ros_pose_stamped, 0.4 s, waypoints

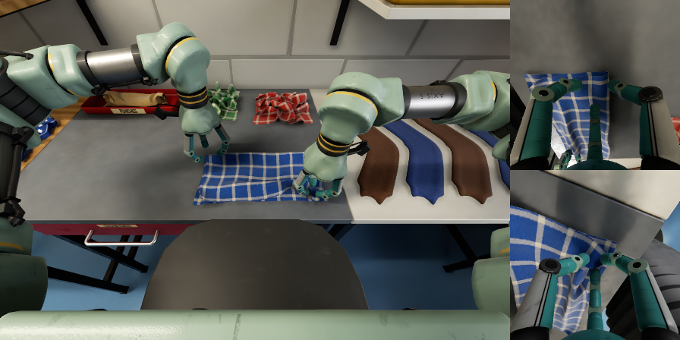R 360 -147 801, 0 0 -100, -98 21 0, 20, tips 0 -18 146, 16 9 146, -15 9 146. L 463 127 832, 0 0 -100, 90 43 0, 44, tips 0 30 146, 26 -15 147, -26 -15 147. Base. Head 0 52. Camera 101 0 1207, 62 0 -79, 0 -100 0
right_pose: {position: {x: 0.3603, y: -0.1467, z: 0.8014}, orientation: {x: -0.630, y: 0.776, z: 0.002, w: 0.001}}
right_gripper: {position: 0.0202}
right_thumb: {thumb_x: 0.0000, thumb_y: -0.0182, thumb_z: 0.1462}
right_index: {index_x: 0.0158, index_y: 0.0091, index_z: 0.1460}
right_middle: {middle_x: -0.0153, middle_y: 0.0091, middle_z: 0.1459}
left_pose: {position: {x: 0.4634, y: 0.1269, z: 0.8317}, orientation: {x: -0.533, y: -0.846, z: 0.000, w: 0.003}}
left_gripper: {position: 0.0442}
left_thumb: {thumb_x: 0.0000, thumb_y: 0.0303, thumb_z: 0.1464}
left_index: {index_x: 0.0263, index_y: -0.0152, index_z: 0.1467}
left_middle: {middle_x: -0.0257, middle_y: -0.0147, middle_z: 0.1468}
base: {forward: 0.0000, left: 0.0000, turn_left: 0.000}
head: {pan: -0.001, tilt: 0.899}

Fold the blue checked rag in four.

right_pose: {position: {x: 0.3604, y: -0.1465, z: 0.7976}, orientation: {x: -0.630, y: 0.776, z: 0.002, w: 0.001}}
right_gripper: {position: 0.0213}
right_thumb: {thumb_x: 0.0000, thumb_y: -0.0186, thumb_z: 0.1464}
right_index: {index_x: 0.0162, index_y: 0.0094, index_z: 0.1461}
right_middle: {middle_x: -0.0161, middle_y: 0.0095, middle_z: 0.1462}
left_pose: {position: {x: 0.4677, y: 0.1261, z: 0.8289}, orientation: {x: -0.530, y: -0.848, z: -0.001, w: 0.002}}
left_gripper: {position: 0.0440}
left_thumb: {thumb_x: 0.0000, thumb_y: 0.0302, thumb_z: 0.1464}
left_index: {index_x: 0.0263, index_y: -0.0150, index_z: 0.1462}
left_middle: {middle_x: -0.0264, middle_y: -0.0151, middle_z: 0.1465}
